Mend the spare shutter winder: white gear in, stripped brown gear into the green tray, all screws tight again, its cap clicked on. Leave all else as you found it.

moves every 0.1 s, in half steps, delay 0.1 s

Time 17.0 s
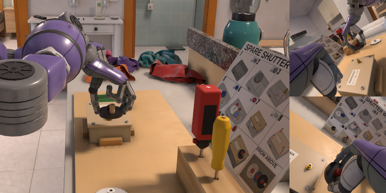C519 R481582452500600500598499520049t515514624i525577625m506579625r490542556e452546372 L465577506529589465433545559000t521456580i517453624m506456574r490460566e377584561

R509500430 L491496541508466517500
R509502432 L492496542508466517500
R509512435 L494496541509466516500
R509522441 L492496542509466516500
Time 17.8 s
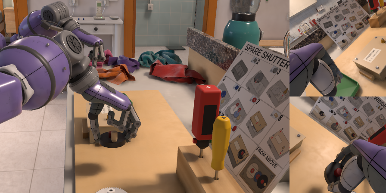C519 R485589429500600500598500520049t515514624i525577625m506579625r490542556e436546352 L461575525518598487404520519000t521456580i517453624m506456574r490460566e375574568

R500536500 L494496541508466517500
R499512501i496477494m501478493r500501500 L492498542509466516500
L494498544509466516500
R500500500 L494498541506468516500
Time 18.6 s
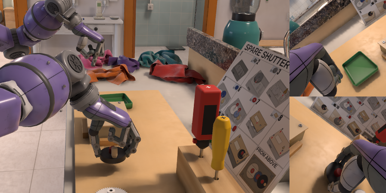C519 R485597428500600500598500520049t515514624i523577625m507579625r490543556e435549352 L458574540500600500402500480000t521456580i517453624m506456574r490460566e381567571

L500500500
hold
R499498501
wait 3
R500522500
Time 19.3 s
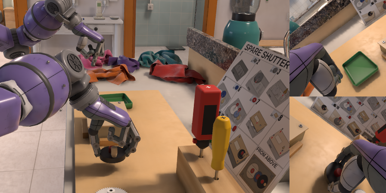C519 R485597428500600500598500520049t515514624i523577625m507579625r490543556e435549352 L458574540500600500402500480000t521456580i517453624m506456574r490460566e381567571

R500542500
R499542499
R499530499
R500514500
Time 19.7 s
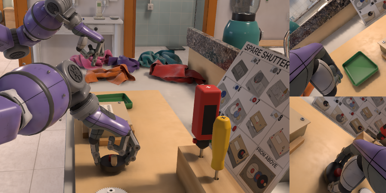C519 R485604428500600500598500520049t515514624i523577625m507579625r490543556e435552352 L458574540500600500402500480000t521456580i517453624m506456574r490460566e381567571

hold
R500500500
hold
Rt503535491i498483497m500483496
Rt501512498i499494499m500494499
Rt500499500i500501500m500501500
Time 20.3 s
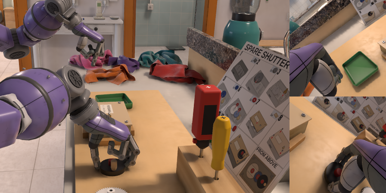C519 R485605428500600500598500520050t515514624i523577625m507579625r490543556e435552352 L458574540500600500402500480000t521456580i517453624m506456574r490460566e381567571

Rt500499500i500501500m500501500
Rt500499500i500502500m500502500
Rt500499500i500502500m500502500
Rt500495500i500506500m500505500r500499501
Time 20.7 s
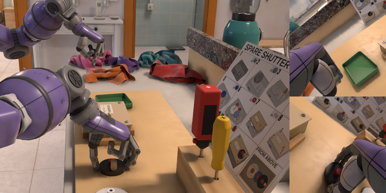C519 R485605428500600500598500520055t515511624i524580625m507582625r490543556e435552352 L458574540500600500402500480000t521456580i517453624m506456574r490460566e381567571

Rt500490500i500511500m500510500r500498505
Rt500488500i500514500m500514500r500497507
Rt500492500i500509500m500509500r500498507
Rt500497500i500503500m500503500r500499505
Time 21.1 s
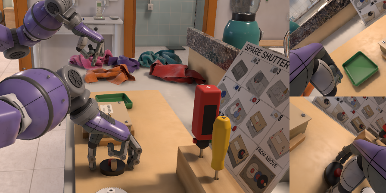C519 R485605428500600500598500520077t515501625i524592626m507594626r490541562e435552352 L458574540500600500402500480000t521456580i517453624m506456574r490460566e381567571

Rm500498500r500500503
Rt500501500
Rr500500501
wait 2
R500486500
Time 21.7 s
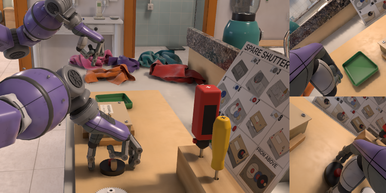C519 R485605428500600500598500520079t515500624i524593626m507593625r490540566e435552352 L458574540500600500402500480000t521456580i517453624m506456574r490460566e381567571

R500466500
R503434500
R508410500
R520400501
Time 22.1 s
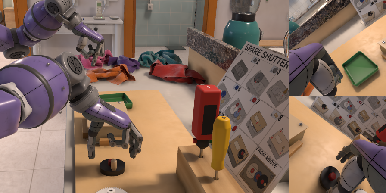C519 R485596428500600500598500520079t515500624i524593626m507593626r490540566e435550352 L458574540500600500402500480000t521456580i517453624m506456574r490460566e381567571

R531400502
R541404501e523458514
R544404501
R544406501
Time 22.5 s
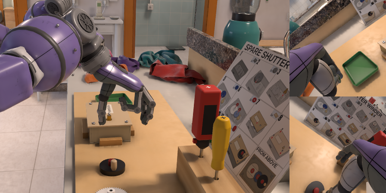C519 R492575428500600500598500520079t515500624i524593626m507593626r490540566e439542354 L458574540500600500402500480000t521456580i517453624m506456574r490460566e381567571

R544406501
R545404499
R547408498501500499500
R560426489
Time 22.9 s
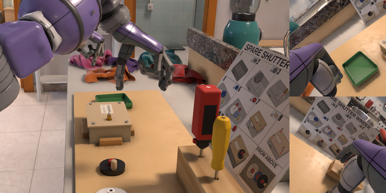C519 R502554429500600500598500520079t515500624i524593626m507593626r490540566e445534360 L458574540500600500402500480000t521456580i517453624m506456574r490460566e381567571

R575446478
R587470467 L500500500
R593492459
R594502455
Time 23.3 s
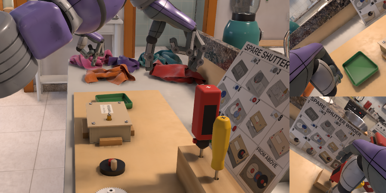C519 R518544424499600501598501520079t515500624i524593626m507593625r490540566e450529366 L458574540500600500402500480000t521456580i517453624m506456574r490460566e381567571

R591504455
R558504472
R520502490
hold
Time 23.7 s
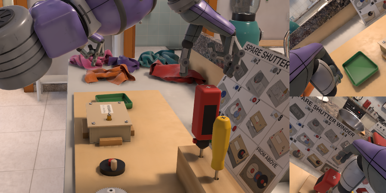C519 R533545417499600501598501520079t515500624i524593626m507593626r490540566e453527372 L458575540500600500402500480000t521456580i517453624m506456574r490460566e381567571

hold
hold
Rt500499500i500502500m500501500r500500501
Rt500495500i499506500m499504500r500498513
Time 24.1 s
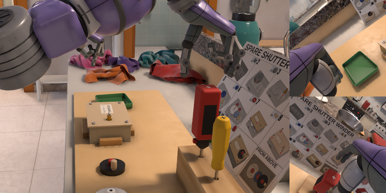C519 R533545417500600500598500520079t515500624i524593626m507593626r490540566e453527372 L458574540500600500402500480000t521456580i517453624m506456574r490460566e381567571

Rt500491499i498508500m498509500r498512541
Rt501490499i498509499m498511500r497544554
Rt501492499i498506499m498509500r497561542
Rr499551516
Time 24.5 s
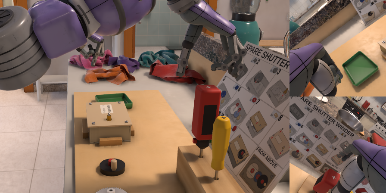C519 R533545417500600500598500520096t515490624i522604625m505603626r487562616e453527372 L458574540500600500402500480000t521456580i517453624m506456574r490460566e381567571

Rr501527501
Rr501514498
R501504499t499507502i500497501m500498500r500500499
R503522500t499513502i500492501m500492500r500491499
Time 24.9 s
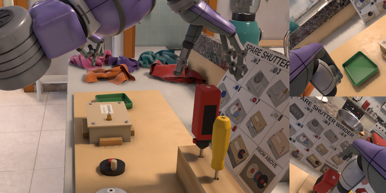C519 R533545417500600500598500520096t516488623i521604625m504606626r488604623e453527372 L458574540500600500402500480000t521456580i517453624m506456574r490460566e381567571

R503544500t500516501i500489500m500489499r500490499
R501564499499502501500t500511500m500489500r500490499
R501568499t500508499i500496498m500488500r500489500
R500564500500500500500i500494499m500488500r500489500
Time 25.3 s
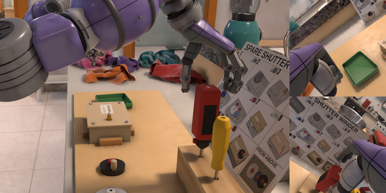C519 R533555416500600500598500519074t515504625i521592626m504594625r488592621e452531371 L458574540500600500402500480000t521456580i517453624m506456574r490460566e381567571

R500550500t500506500i500495500m500490500r500495500
R500528500t500505500i500494500m500495500r500497500
R500510500i500495500m500498500
Rt500508500i500495500m500498500
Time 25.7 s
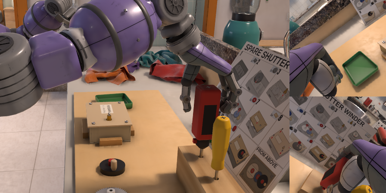C519 R533563416500600500598500519059t515511624i521585625m504583625r488583622e451536369 L458574540500600500402500480000t521456580i517453624m506456574r490460566e381567571

Rt500501500i500498500m500499500
Rt500506500i500496500m500497500r500496500
Rt500501500i500498500r500498500
Rt500504500i500495500m500495500r500495500
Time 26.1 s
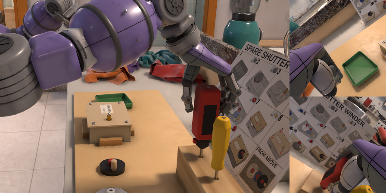C519 R533563416500600500598500519051t515515624i521581625m504581625r488581622e451536369 L458574540500600500402500480000t521456580i517453624m506456574r490460566e381567571

Rt500504500i500495500m500495500r500495500
Rm500495500
Rt500504500i500495500m500495500r500495500
Rt500504500i500495500m500495500r500495500
